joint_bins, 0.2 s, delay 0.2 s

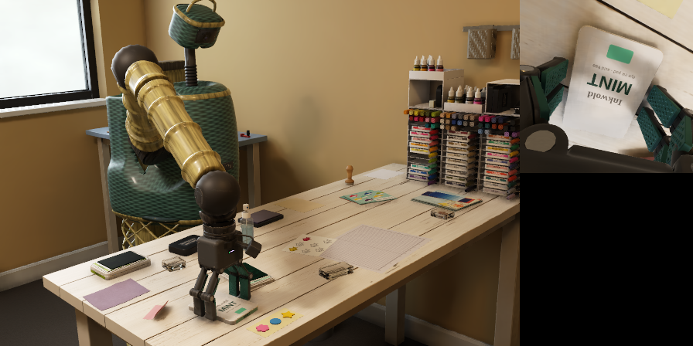R joints 135 37 -7 70 -23 -59 -20, 788 -694 14, -1 0 -100, 1 -100 0, 93. Torso joints 412. Base. Camera 1506 -1471 542, -60 76 -24, 79 61 -3

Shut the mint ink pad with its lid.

128 128 128 128 128 128 128 165 128 128 128 128
